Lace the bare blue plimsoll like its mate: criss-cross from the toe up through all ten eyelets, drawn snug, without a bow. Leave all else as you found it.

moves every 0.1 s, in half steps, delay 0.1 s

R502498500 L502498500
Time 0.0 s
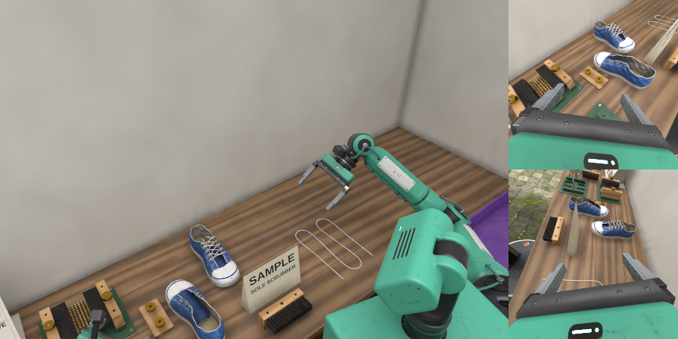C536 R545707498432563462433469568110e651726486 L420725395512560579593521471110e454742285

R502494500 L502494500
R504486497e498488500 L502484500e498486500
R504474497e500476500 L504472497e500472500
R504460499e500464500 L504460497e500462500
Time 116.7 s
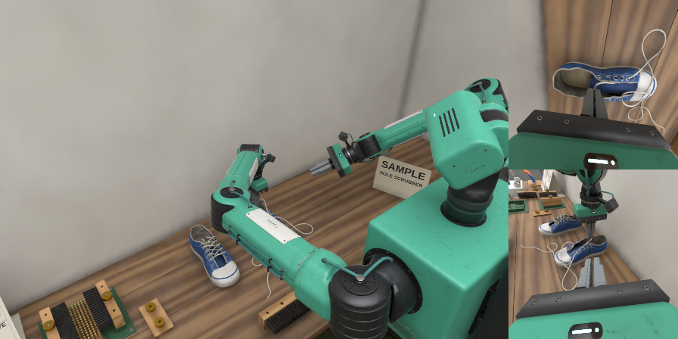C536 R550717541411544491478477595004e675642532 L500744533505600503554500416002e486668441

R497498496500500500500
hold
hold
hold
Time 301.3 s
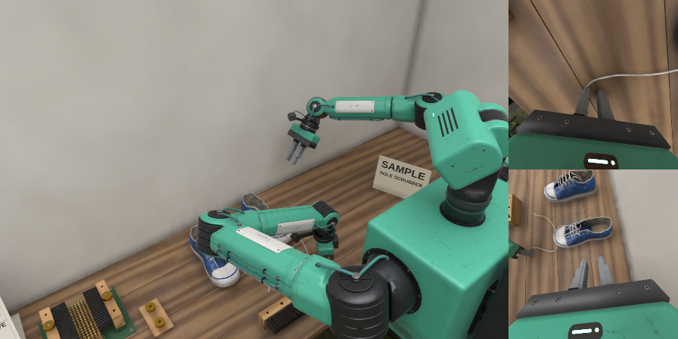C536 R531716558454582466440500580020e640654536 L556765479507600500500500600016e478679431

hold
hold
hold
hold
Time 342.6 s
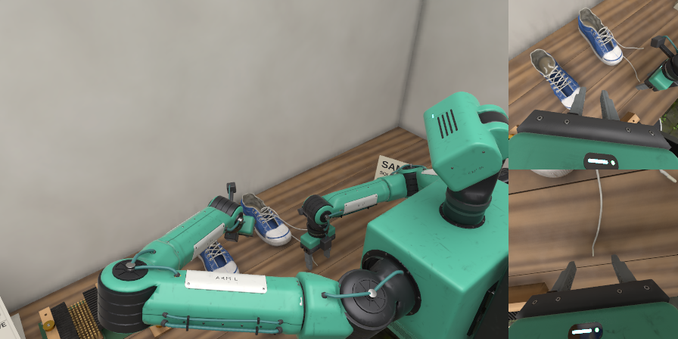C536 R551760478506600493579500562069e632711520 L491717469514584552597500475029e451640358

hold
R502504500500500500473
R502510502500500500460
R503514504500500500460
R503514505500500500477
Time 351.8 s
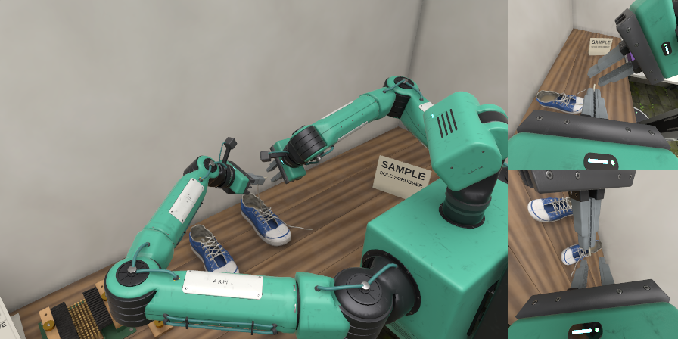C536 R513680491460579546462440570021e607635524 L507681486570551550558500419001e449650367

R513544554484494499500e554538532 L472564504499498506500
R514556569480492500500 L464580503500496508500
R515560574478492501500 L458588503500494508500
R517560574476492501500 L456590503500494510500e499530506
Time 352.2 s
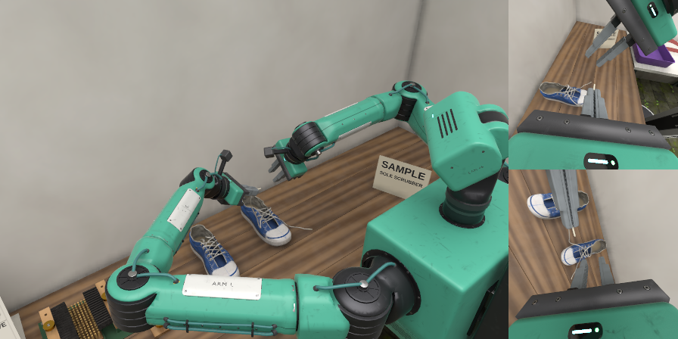C536 R515689502458584535459448575021e618643530 L500694487566555551560503420001e449654367

R517560572476492501500 L458590507500496510500e500528512
R515562572476490501500 L461590510498494511500e501530516
R510562569477490499500 L470588521499494513500e503530532
R506566566477492497495 L478586533501494514500e505526542
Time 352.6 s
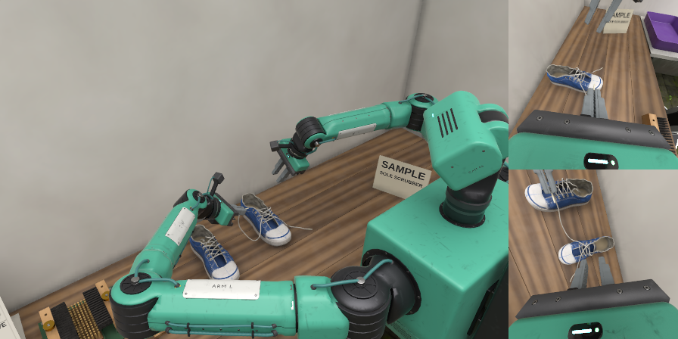C536 R518703518456588516454462580021e632655535 L491715489560559554563506422001e449661368

R495574556476492495500 L492580551499492515500e507522564
R483580546478492492495 L506568566499492515500e512518579
R470586531480492490500 L520556576499492515500e517512590
R459580519483494489496 L527542578500492512500e521504592
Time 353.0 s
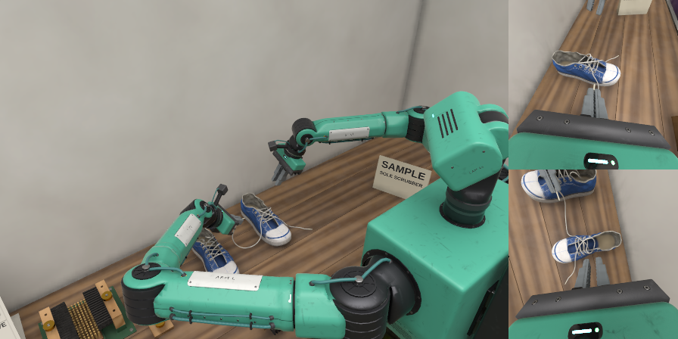C536 R517720531460592497447479582011e632666535 L488733499551565556565513425001e451666380

R455584507485494487500 L527538572500494512500
R454574504487494486495 L521534563500496510500
R463562500490496490500 L516530548500496508500
R475542499492498493500 L513524532499496506500
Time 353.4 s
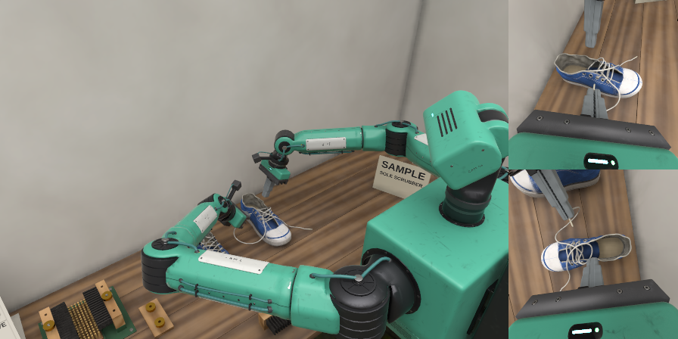C536 R507738534469594483442495581000e615676529 L494742515544569558567518428001e456667398

R489520498 L510510518
hold
hold
L502498498
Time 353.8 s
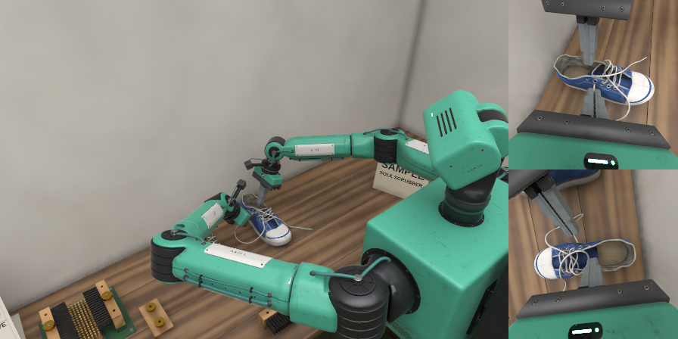C536 R503744534472594480441500581000e609679526 L495746520541570558567520429001e458668404

R502498500500498500500
hold
R502498498500500500500
hold
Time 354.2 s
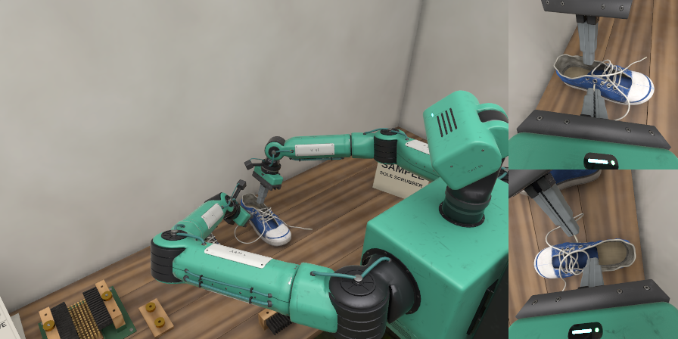C536 R503744534473594479440500580000e609679525 L495746520541570558567520429001e458668404

hold
R502496500 L502496498
hold
R502496498
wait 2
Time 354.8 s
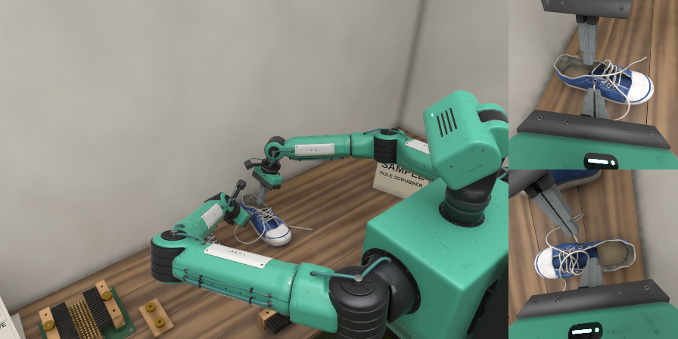C536 R503744534473594480441500580000e608679525 L495745520541570558567520429001e458668403

hold
L504500501497504505500
L505502505494506509500
L508502509
L508502507
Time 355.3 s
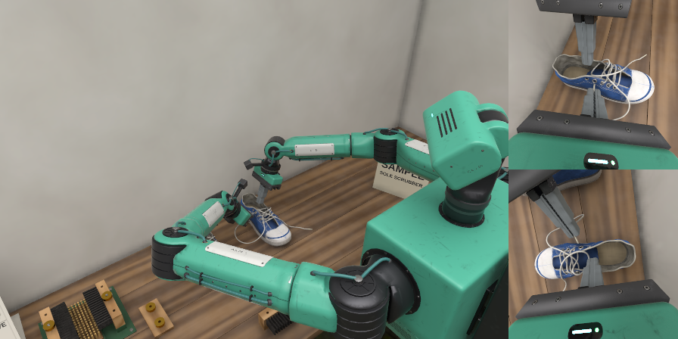C536 R503744534473594480441500580000e608679525 L495746520540573556565520427001e459666406

L509502504
L507500503
L507502505504502497500
L508504507507504492500
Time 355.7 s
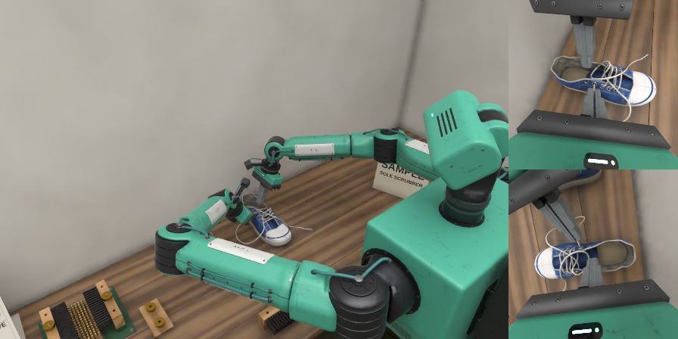C536 R503744534473594480441500580000e608679525 L497747522539573555565521427001e460666408

L509506506510504488500
L509504506512502487500
L508502507510502490500
L507498505509502492500
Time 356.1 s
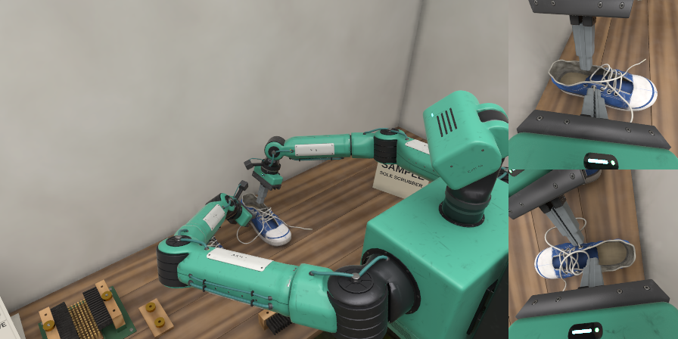C536 R503744534473594480441500580000e608679525 L498748524546567559564520426001e460676405

L507498503
hold
hold
hold
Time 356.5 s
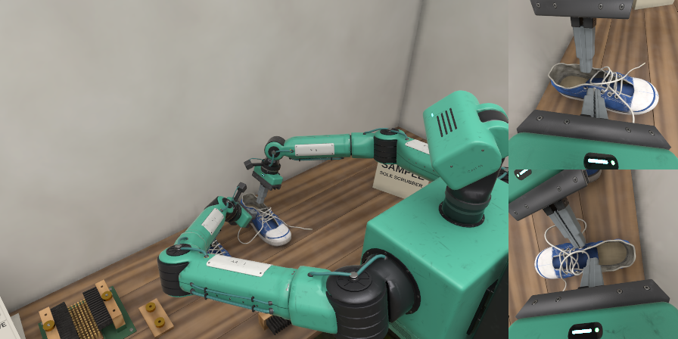C536 R503744534473594480441500580000e608679525 L499748525549563561564521426001e460680404

hold
hold
hold
hold
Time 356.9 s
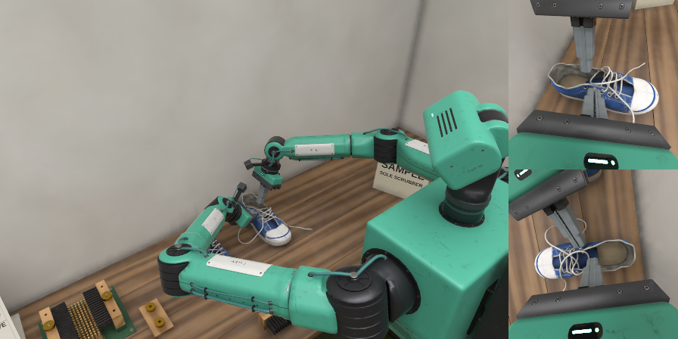C536 R503744534473594480441500580000e608679526 L499749525549563560564521426001e460680404

R498506500506502491500
R492514502512504481500 L504498499
R491520498518504478500
R496522493518502478500
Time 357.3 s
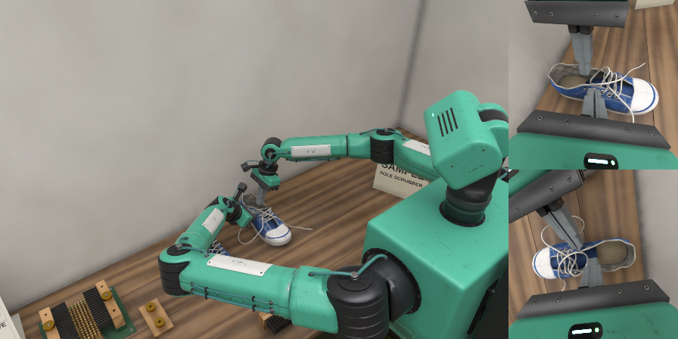C536 R502746534479596484442501581000e603677523 L499748525549563560564521426001e460680404

R507518486513500483500
R514510481506500491500
R518504478
R518500478502500500512
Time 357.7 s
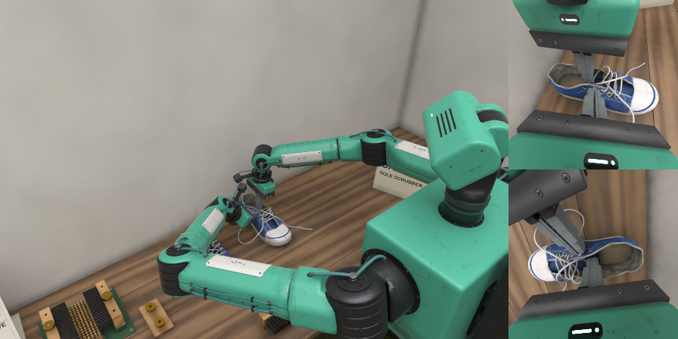C536 R502750532491599493442500582000e598676520 L499749525549563560564521426001e460680404

R511498485 L502498500
R505496495
hold
R502498498498500502500
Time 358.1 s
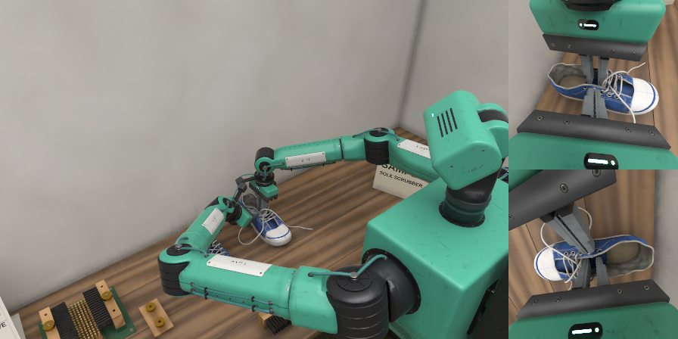C536 R504750529492599494442500582012e600676522 L499749525549563561564521426001e460680404

R494500493490500512500
R490500490484500522500
R494500491487500517500
R499498494495500507500
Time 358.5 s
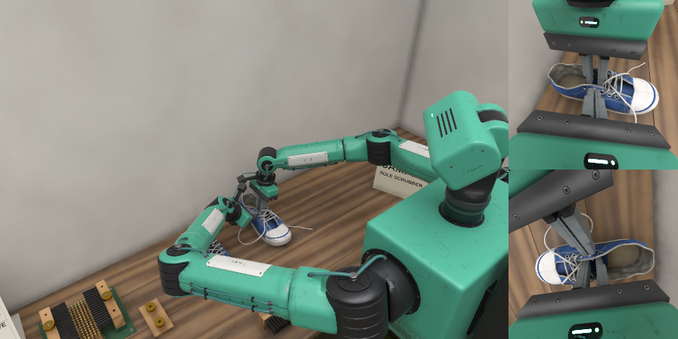C536 R503751528483598488442500582012e603678523 L499749525549563561565521426001e460680404

R501498494
hold
hold
R501498496500500500488
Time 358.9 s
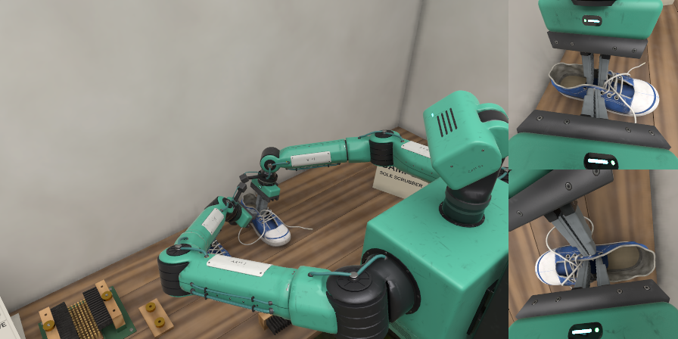C536 R503751527481597486442500582012e605679523 L499748525549563561564521426001e460680404

hold
hold
hold
hold
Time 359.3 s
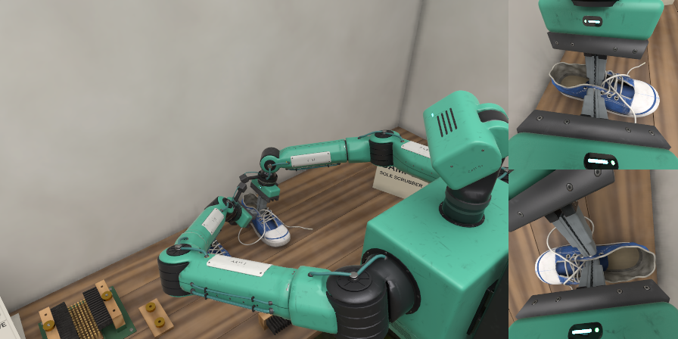C536 R503751527481597486442500582001e605679523 L499749525549563560564521426001e460680404

hold
hold
L502498500500500500511
hold
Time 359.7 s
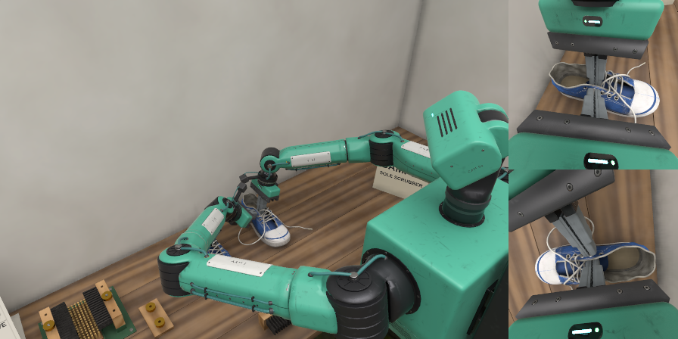C536 R503751527481597486442500582001e605679523 L499748525549563560564521426006e460680404

hold
hold
R502496500504504497500 L494494493500504500500
R506496501510510488500 L478488484502510498500
